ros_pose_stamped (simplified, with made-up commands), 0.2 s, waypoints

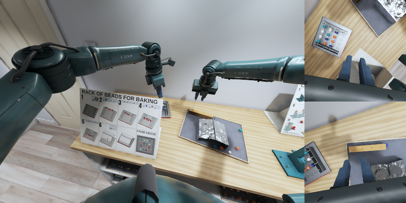R 595 -296 173, 27 -11 -96, -33 -94 1, 24. L 552 -58 242, 4 -21 -98, -98 -17 0, 18. Base. Camera 113 -3 571, 76 -3 -65, -4 -100 0
right_pose: {position: {x: 0.5952, y: -0.2962, z: 0.1729}, orientation: {x: 0.975, y: -0.166, z: 0.146, w: 0.030}}
right_gripper: {position: 0.0241}
left_pose: {position: {x: 0.5519, y: -0.0582, z: 0.2415}, orientation: {x: 0.761, y: -0.639, z: 0.083, w: 0.067}}
left_gripper: {position: 0.0179}
base: {forward: 0.0000, left: 0.0000, turn_left: 0.000}

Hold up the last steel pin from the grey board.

right_pose: {position: {x: 0.5955, y: -0.2966, z: 0.1734}, orientation: {x: 0.975, y: -0.166, z: 0.146, w: 0.029}}
left_pose: {position: {x: 0.5518, y: -0.0631, z: 0.2414}, orientation: {x: 0.759, y: -0.642, z: 0.083, w: 0.068}}
base: {forward: -0.0002, left: -0.0009, turn_left: 0.010}
